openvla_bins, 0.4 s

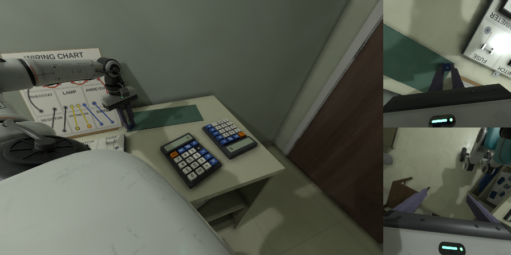R 444 240 -113, 0 77 64, -66 -48 57, 128. L -290 -12 654, 0 77 64, -61 51 -61, 21. Base. Head 49 40. Camera 436, 0 -77 -64

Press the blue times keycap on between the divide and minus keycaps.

128 128 128 128 128 128 255 128 126 126 128 128 127 0 128 128 128 128 128
